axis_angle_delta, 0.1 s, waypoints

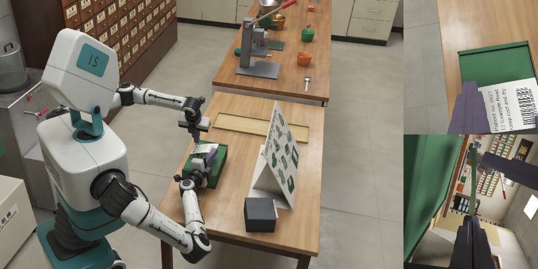R 607 15 938, 87 49 3, -11 13 99, 0. L 594 127 941, 30 27 -91, 62 -78 -3, 0. Base. Camera -289 -1101 2033, 49 66 -58, 81 -58 2

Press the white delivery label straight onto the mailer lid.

right position: 0.0 0.3 -0.7; rotation: -0.43 -0.28 -0.86 0.4
left position: 0.0 -0.4 -0.2; rotation: -0.70 -0.60 -0.38 0.1
base: 0.0 0.0 0.0
